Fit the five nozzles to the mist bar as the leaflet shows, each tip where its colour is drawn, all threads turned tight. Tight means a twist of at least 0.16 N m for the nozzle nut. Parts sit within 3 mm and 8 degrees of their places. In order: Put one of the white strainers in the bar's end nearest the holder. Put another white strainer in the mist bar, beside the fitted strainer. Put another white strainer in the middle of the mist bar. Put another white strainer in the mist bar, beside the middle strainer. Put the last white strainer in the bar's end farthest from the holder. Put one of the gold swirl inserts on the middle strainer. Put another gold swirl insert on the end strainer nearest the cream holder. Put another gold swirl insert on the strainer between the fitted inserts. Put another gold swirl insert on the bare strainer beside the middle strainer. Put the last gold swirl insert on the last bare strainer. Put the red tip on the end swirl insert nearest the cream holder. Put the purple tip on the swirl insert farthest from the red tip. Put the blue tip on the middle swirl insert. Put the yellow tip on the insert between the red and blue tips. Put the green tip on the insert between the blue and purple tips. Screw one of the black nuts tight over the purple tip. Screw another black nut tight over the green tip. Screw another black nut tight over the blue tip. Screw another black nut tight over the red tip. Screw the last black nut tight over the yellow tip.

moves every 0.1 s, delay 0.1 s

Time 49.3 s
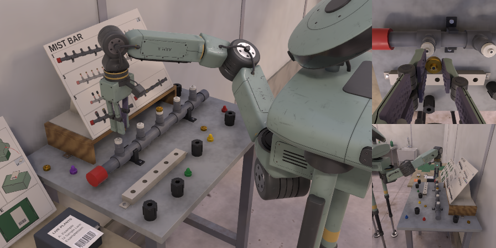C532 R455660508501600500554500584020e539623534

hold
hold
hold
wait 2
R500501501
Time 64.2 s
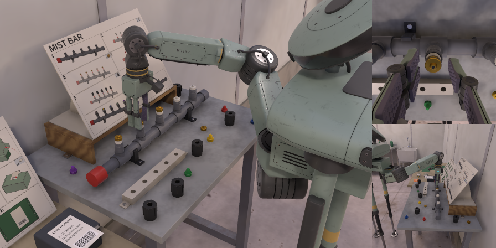C532 R467667529500600500554500584038e554629539

R529483519
R538498525
R540511526
R540517527
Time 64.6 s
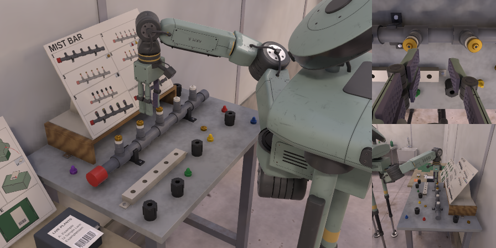C532 R477660536499600500554500584038e563627539

R540518526
R541517526
R541517526
R540518527
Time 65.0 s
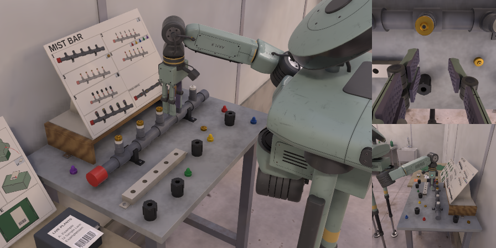C532 R494667547499600500554501584038e580635539

R539520526501500499500e535505489
R537526524e536499485
R532530520e530505488
R522530514
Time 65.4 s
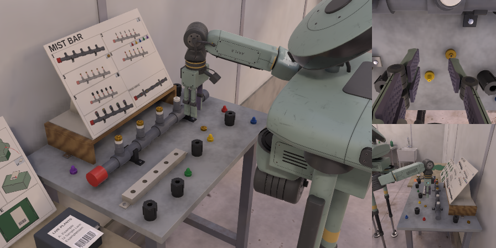C532 R511676558500600500554500584038e595638536

R512527509
R505517503
hold
hold
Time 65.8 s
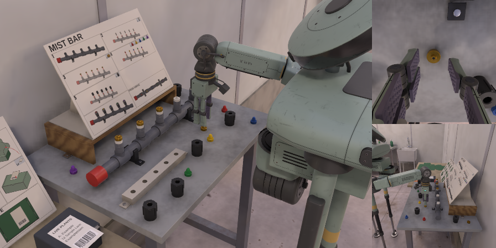C532 R517687562500600500554500584038e601644534

hold
R499508500
R499516500
R500519499
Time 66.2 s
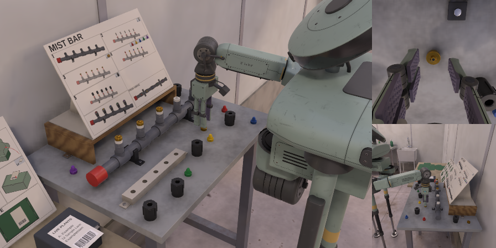C532 R517689562500600500554499584038e601644534

R500514499
R500508500
hold
hold
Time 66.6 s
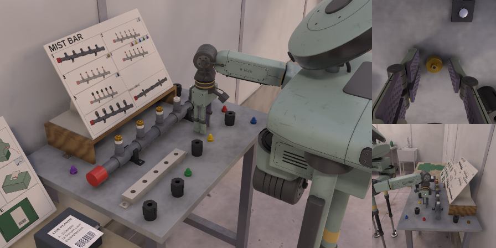C532 R517694562500600500554499584038e602647535

hold
R500499500500500500475
hold
hold
hold
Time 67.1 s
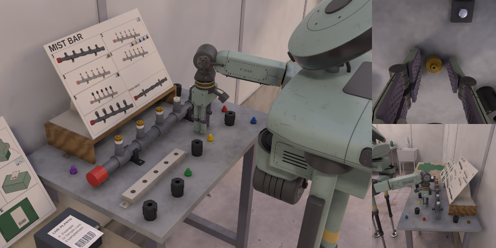C532 R517694562500600500554499584032e602647535

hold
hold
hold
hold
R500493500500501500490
